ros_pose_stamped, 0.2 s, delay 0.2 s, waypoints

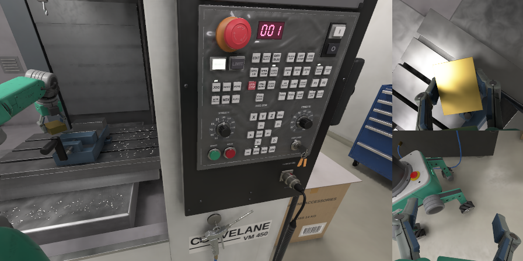R 209 -297 488, 15 68 -71, 74 -55 -38, 116. L 272 984 986, -3 31 -95, 99 10 0, 59. Base. Head 38 26. Camera 114 64 1314, 71 55 -44, 61 -79 0
right_pose: {position: {x: 0.2091, y: -0.2972, z: 0.4883}, orientation: {x: -0.855, y: -0.356, z: -0.215, w: 0.311}}
right_gripper: {position: 0.1160}
left_pose: {position: {x: 0.2718, y: 0.9838, z: 0.9862}, orientation: {x: -0.661, y: -0.734, z: -0.105, w: 0.118}}
left_gripper: {position: 0.0590}
base: {forward: 0.0000, left: 0.0000, turn_left: 0.000}
head: {pan: 0.662, tilt: 0.455}

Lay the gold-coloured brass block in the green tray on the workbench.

right_pose: {position: {x: 0.2092, y: -0.2985, z: 0.4872}, orientation: {x: -0.855, y: -0.353, z: -0.219, w: 0.312}}
left_pose: {position: {x: 0.2867, y: 0.9487, z: 1.0789}, orientation: {x: -0.655, y: -0.739, z: -0.105, w: 0.117}}
left_gripper: {position: 0.0492}
base: {forward: 0.0001, left: -0.0002, turn_left: 0.000}
head: {pan: 0.648, tilt: 0.456}
